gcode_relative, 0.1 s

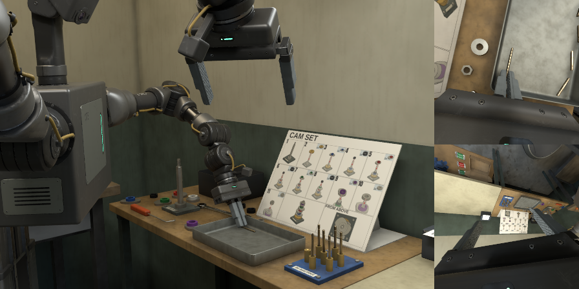R 445 -429 453, 21 53 -82, -93 37 0, 110. L 482 305 19, 28 -38 -88, -81 -58 0, 5. Base. Camera 384 -1127 502, 2 99 -17, 100 -3 -3

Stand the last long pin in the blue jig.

T2 G91 G1 X-0.1 Y0.0 Z4.0 A0.0 B0.0 C0.0 S0.3
